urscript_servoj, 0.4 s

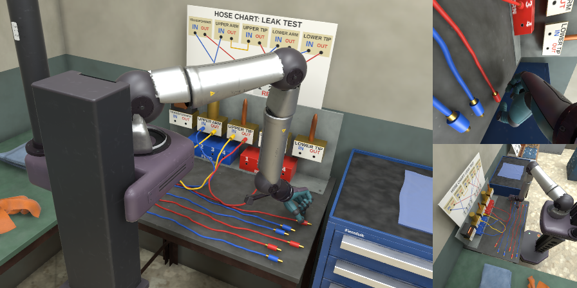R joints 45 82 7 95 -3 -47 -67, 463 -340 27, 3 -65 -76, 99 12 -6, 14, tips 17 26 106, 17 68 108, 6 43 74, -10 40 66, -22 39 60. Torso joints 907. Base. Camera -553 -469 802, 80 36 -47, 44 -90 5
servoj([0.7907, 1.4374, 0.1170, 1.6566, -0.0583, -0.8141, -1.1611])
rq_move(217)
set_thumb([0.017, 0.026, 0.106])
set_index([0.017, 0.068, 0.108])
set_middle([0.006, 0.043, 0.074])
set_ring([-0.010, 0.040, 0.066])
set_little([-0.022, 0.039, 0.060])
set_torso([0.907])
set_base([0.000, 0.000, 0.0000])

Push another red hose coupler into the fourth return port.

servoj([0.6978, 1.5481, 0.0870, 1.5914, 0.0928, -0.9661, -1.2408])
set_thumb([0.017, 0.026, 0.107])
set_middle([0.006, 0.044, 0.074])
set_ring([-0.010, 0.041, 0.065])
set_little([-0.021, 0.039, 0.060])
